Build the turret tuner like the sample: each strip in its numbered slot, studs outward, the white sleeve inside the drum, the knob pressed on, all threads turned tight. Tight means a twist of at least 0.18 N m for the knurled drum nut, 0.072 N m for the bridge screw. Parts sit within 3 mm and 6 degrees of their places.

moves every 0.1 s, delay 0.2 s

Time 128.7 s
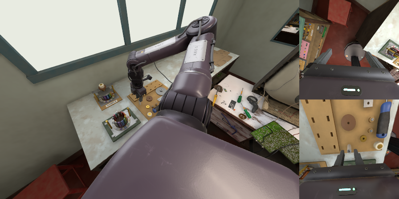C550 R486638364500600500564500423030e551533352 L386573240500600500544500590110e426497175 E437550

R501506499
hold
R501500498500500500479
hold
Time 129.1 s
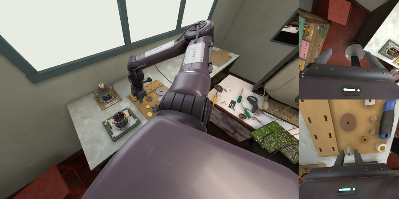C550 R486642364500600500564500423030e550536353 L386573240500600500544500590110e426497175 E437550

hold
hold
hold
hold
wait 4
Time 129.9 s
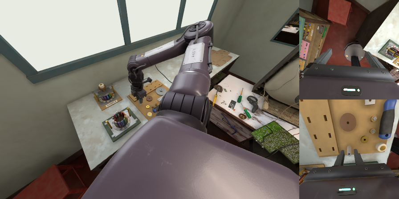C550 R486643364500600500564500423030e550537353 L386573240500600500544500590110e426497175 E437550

hold
R501496499
R501491499500500500494
R501481498
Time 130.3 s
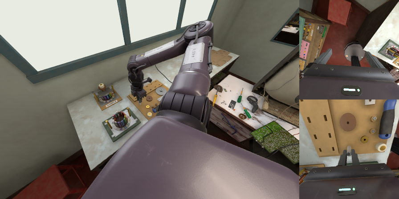C550 R486643364500600500564500423014e550537353 L386573240500600500544500590110e426497175 E437550

R501470497
R497460492
R491456484
R483459474e489474494
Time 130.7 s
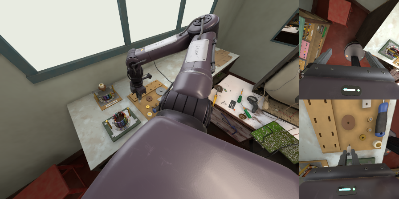C550 R486635364500600500564500423014e551532352 L386573240500600500544500590110e426497175 E437550

R476465465e478467493
R471470458e471470495
R468472455e469474495
R468474455e467475493
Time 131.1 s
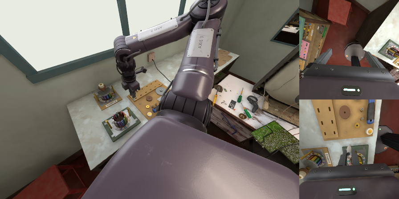C550 R478617354500600501564501423014e547521349 L386573240500600500544500590110e426497175 E437550

R470477457e466477491
R474484463e469486495
R480493471
R487503482
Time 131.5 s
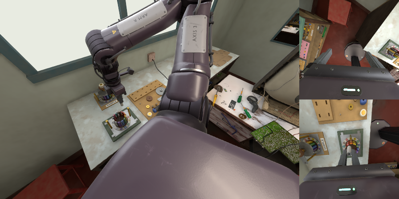C550 R465606335500600501564500423014e534509345 L386573241500600500544500590110e427497176 E437550

R494509491
R498509497
R500505499
R501502500
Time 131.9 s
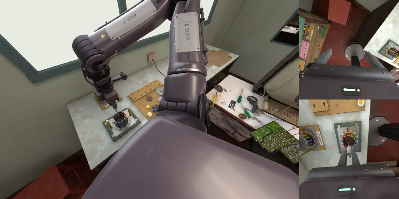C550 R459607326500600500564500423014e526508345 L386573241500600500544500590110e427497176 E437550

R502500500500499500500
hold
R501499499
hold
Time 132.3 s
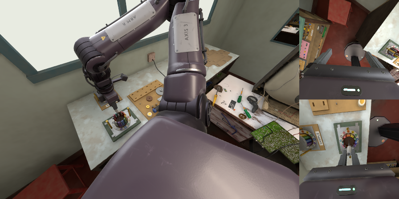C550 R459609327500600500564500423014e525508345 L386573240500600500544500590110e426497176 E437550

R500500499
R500502499
R501503499
R501503499
R501504499500500501500
R500504499
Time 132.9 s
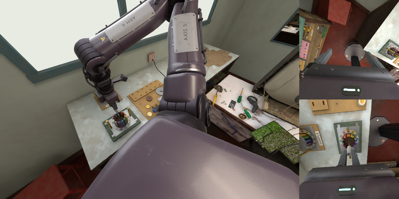C550 R459610326500600500564500423014e525508345 L386573241500600500544500590110e427497176 E437550

hold
hold
R501499499
hold
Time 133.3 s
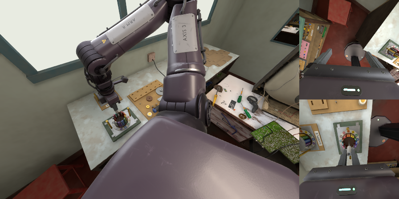C550 R458611326499600500564500423014e524509346 L386573240500600500544500590110e426497176 E437550

R501500499
R501504499
R501509499
R501516499
R501522500
R501526500
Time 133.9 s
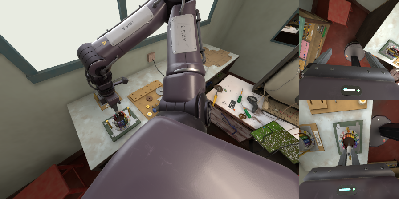C550 R458613326499600500564500423014e523510346 L386573241500600500544500590110e426497176 E437550

R501528499
R501528499
R501527499
R501523499
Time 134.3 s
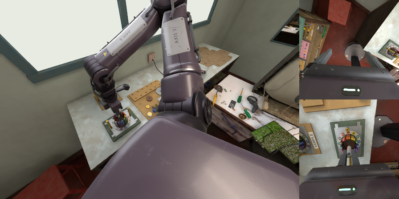C550 R458623327500600500564500423014e518513348 L386573241500600500544500590110e427497176 E437550

R501518499
R501510499
R501504499501500500510
R500501500501500500508
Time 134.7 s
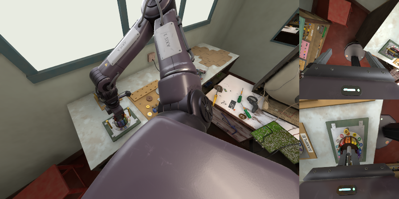C550 R459635326499600500564500423014e512517349 L386573240500600500544500590110e427497175 E437550

hold
hold
R501499499
hold
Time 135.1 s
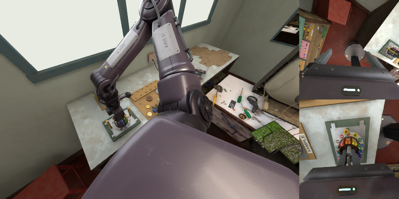C550 R458637327499600501564501423022e511518349 L386573240500600500544500590110e427497176 E437550

R501498499
R501494499
R501488499
R500475499
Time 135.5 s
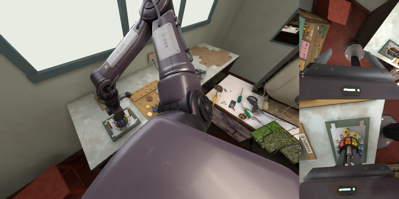C550 R459636326499600501564501423022e511518349 L386573240500600500544500590110e427497176 E437550

R502463499
R506458503
R511461509
R520475519
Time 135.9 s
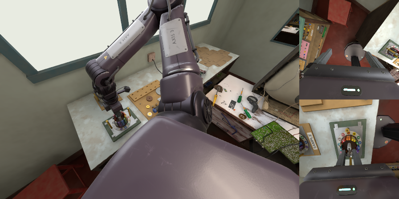C550 R459624327499600501564501424022e517514348 L386573240500600500544500590110e427497176 E437550

R529492528500500499516
R536506536
R540514540
R541517539500500500500
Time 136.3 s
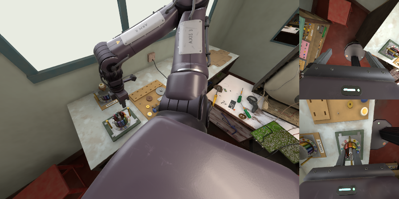C550 R468616337500600500564501424022e534514348 L386573241500600500544500590110e426497176 E437550

R539517537
R540516537e527504490
R542516540e518485485
R543516542501499499500
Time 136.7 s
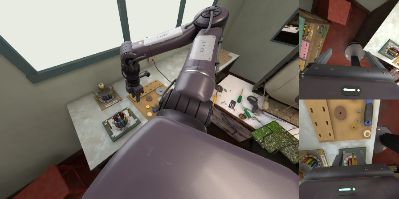C550 R485623353499600499565500424038e553527349 L386573240500600500544500590110e426497175 E437550

R543517542
R543517542
R543517541
R542517541
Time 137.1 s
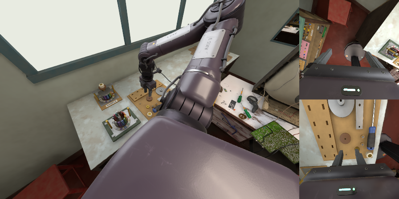C550 R503631373500600499565499424038e559521344 L386573240500600500544500590110e426497176 E437550

R541517540
R536516534
R529516526
R519513517501500500500
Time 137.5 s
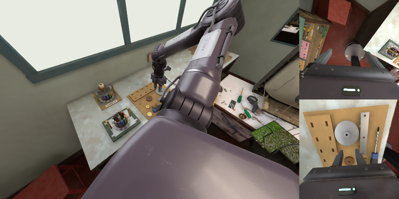C550 R521639391500600499565499424038e559522344 L386573240500600500544500590110e426497175 E437550

R509509508
R503504502
hold
hold
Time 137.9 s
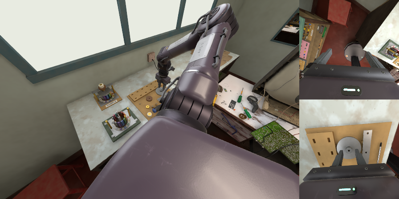C550 R528644397500600500565500424038e558526346 L386573240500600500544500590110e426497175 E437550

hold
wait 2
R500501498
R500504498
R501507498
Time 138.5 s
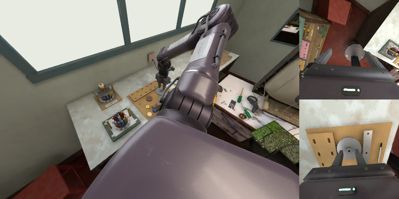C550 R528645398500600500565500424038e558526346 L386573240500600500544500590110e426497175 E437550

R501509499
R500507499500499500500
R500505499
hold
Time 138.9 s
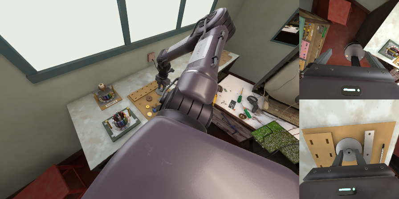C550 R528648398500600500565500424038e558528347 L386573240500600500544500590110e426497175 E437550

R501500498500500500477
hold
hold
R500499499
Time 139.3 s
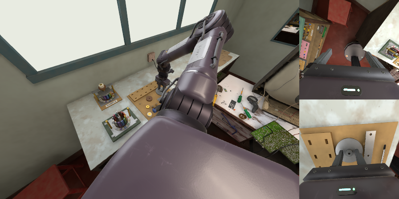C550 R528649397500600500566500425038e558530348 L386573240500600500544500590110e426497175 E437550

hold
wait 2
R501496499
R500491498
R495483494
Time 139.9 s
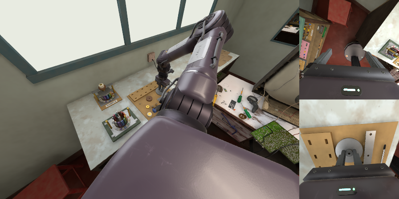C550 R528649397500600500566500425023e558530348 L386573240500600500544500590110e426497175 E437550

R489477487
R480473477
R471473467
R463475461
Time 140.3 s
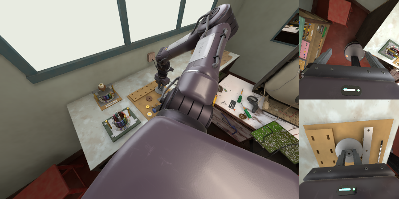C550 R525643395500600500566500425023e558525346 L386573240500600500544500590110e426497175 E437550

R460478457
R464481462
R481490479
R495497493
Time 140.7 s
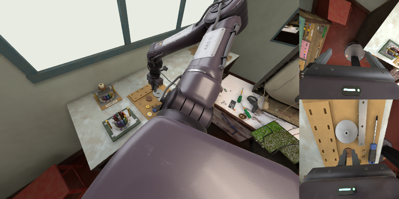C550 R510633379500600500566500425015e560520342 L386573240500600500544500590110e426497176 E437550

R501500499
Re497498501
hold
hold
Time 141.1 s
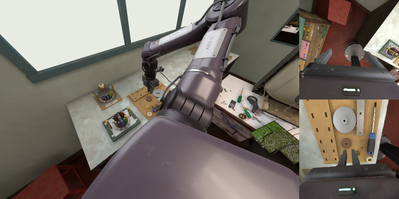C550 R505630374500600500566500425015e560520343 L386573241500600500544500590110e426497176 E437550

R506502504500501500523
R513507511500502500500
R522514522500504500500
R529520530501506500500
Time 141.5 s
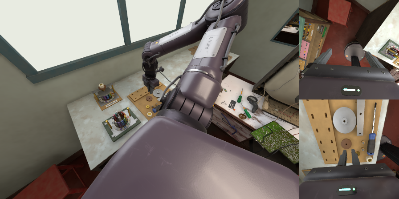C550 R505630375500600500566500425015e559519342 L386573240500600500544500590110e426497176 E437550

R530522530501507500500
R526521526501506500500
R517516516
R508510506500501500500
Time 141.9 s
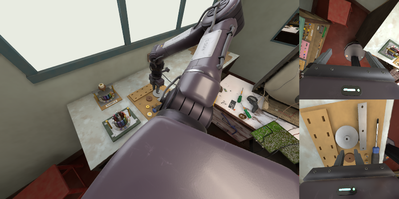C550 R515638385500600500560500420030e559523344 L386573240500600500544500590110e426497175 E437550

R503504501500501500500
hold
hold
hold
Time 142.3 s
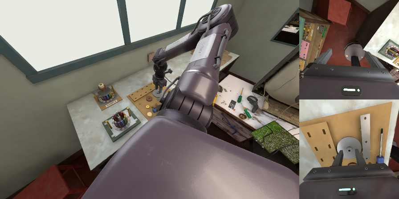C550 R521644392500600500556500417038e559526346 L386573240500600500544500590110e426497175 E437550

hold
R500501498
R500504498
R501507498
R501509498
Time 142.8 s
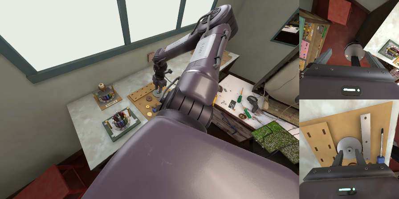C550 R521645392500600500556500417038e559527346 L386573240500600500544500590110e426497175 E437550

R501507498
R501504499
R500502499
R500501499501500500477
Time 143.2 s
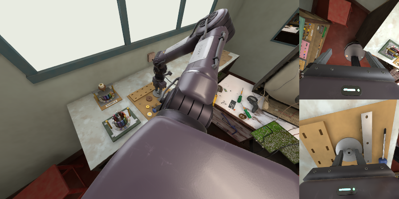C550 R521649391500600500556500417038e558529347 L386573240500600500544500590110e426497175 E437550

hold
hold
hold
hold
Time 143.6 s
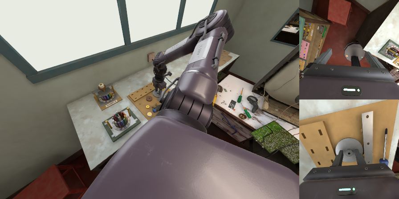C550 R521650392500600500556500417038e558530348 L386573240500600500544500590110e426497175 E437550

hold
R500498499
R500496498
R500492498500500500504
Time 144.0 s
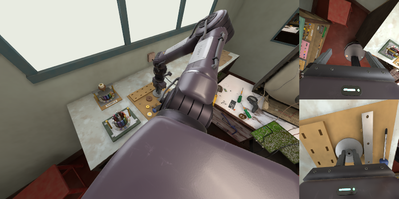C550 R521650392500600500556500417022e558530348 L386573240500600500544500590110e426497175 E437550

R498484495
R493476490
R484471480
R474471472
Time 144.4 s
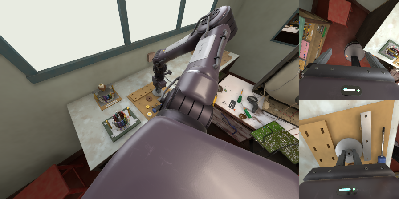C550 R521646391500600501556500417022e559527346 L386573240500600500544500590110e426497175 E437550

R467474465
R462476460
R461478458
R460478458e494507507
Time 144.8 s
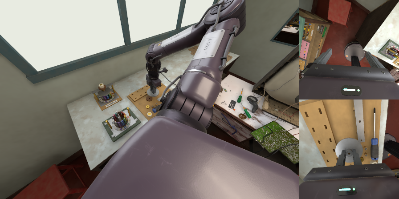C550 R508633378500600501556501417022e560521343 L386573240500600500544500590110e426497175 E437550

R461478458
R462478459e484510513
R464480461e477504513
R467481464e474502512
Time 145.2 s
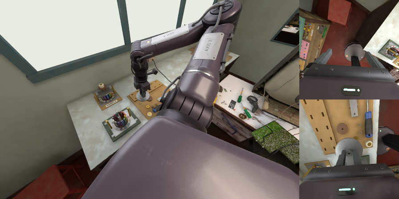C550 R493625362500600501556501417022e558523345 L386573240500600500544500590110e426497176 E437550

R466480465e468489507
R463478462
R461479459
R462482460
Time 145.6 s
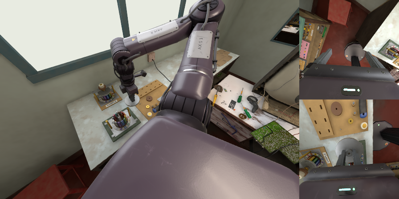C550 R476615344501600501556500417022e547523349 L386573240500600500544500590110e426497175 E437550

R467490466
R476500475
R485509485
R494515493 L502499500
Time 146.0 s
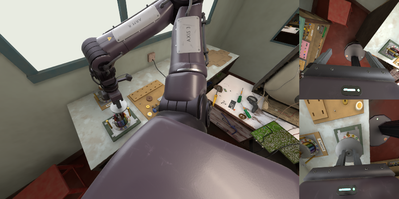C550 R461610329501600501556500417022e529511347 L386573241500600500544500590110e427497176 E437550

R499514498
R501508500
R500503500
hold
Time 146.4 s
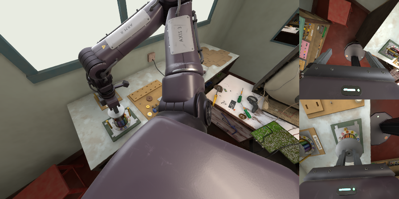C550 R458616326500600500556500417022e522511347 L386573241500600500544500590110e427497175 E437550

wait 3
R501499499
R502500499
R502502499499500500500
R501503499
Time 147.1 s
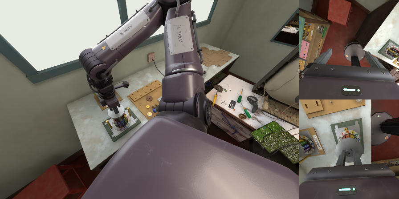C550 R458617326500600500556500417022e521511347 L386573241500600500544500590110e427497176 E437550

R501504499
R501504499
R501503499
hold
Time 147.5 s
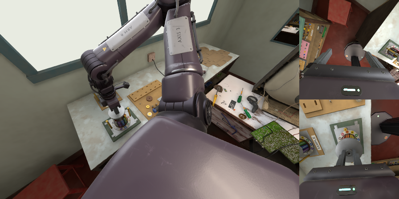C550 R458618326500600499556499417022e521512347 L386573241500600500544500590110e426497176 E437550

hold
hold
R501503499
R501508499
R501516499
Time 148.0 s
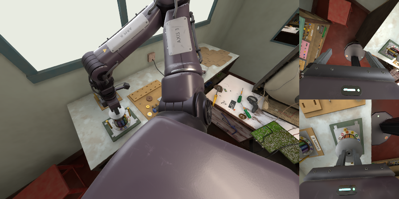C550 R458619326500600499556500417022e521512347 L386573241500600500544500590110e427497176 E437550

R501521500
R501521500
R501517499
R501510499
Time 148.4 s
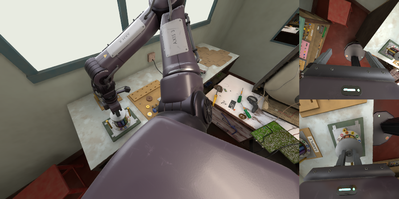C550 R459626326500600499556499417022e517514349 L386573241500600500544500590110e427497176 E437550

R501504499
hold
R501500499
hold
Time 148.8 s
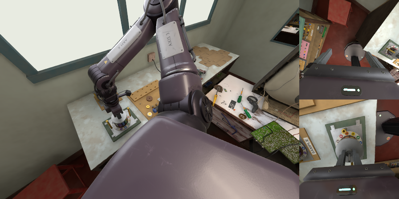C550 R459632326500600499556499417022e514517349 L386573241500600500544500590110e427497176 E437550

hold
R501499500500500500510
R501499500500500500509
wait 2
R500498499
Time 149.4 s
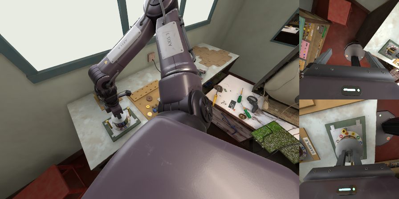C550 R459632326500600499556499417022e514517349 L386573241500600500544500590110e427497176 E437550

R500493499
R501486499
R502474499501499500500
R504464500501497500500
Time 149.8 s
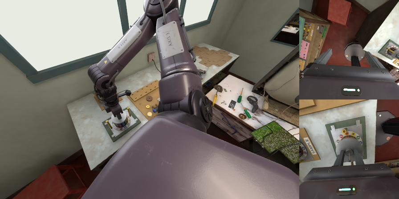C550 R458631327500600499556499417031e515516349 L386573241500600500544500590110e427497176 E437550

R511465506500489500500
R519474512500480500509
R527490519500469500500
R532503522500459499500
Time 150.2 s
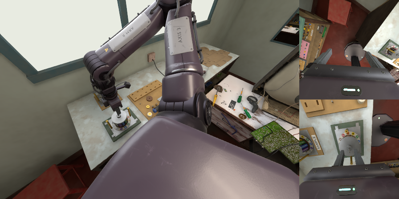C550 R461618328500600500563500422031e524512348 L386573241500600500544500590110e427497176 E437550

R533510523501454500500
R532512523501452500500
R532512521501451500500
R533512521501451500500
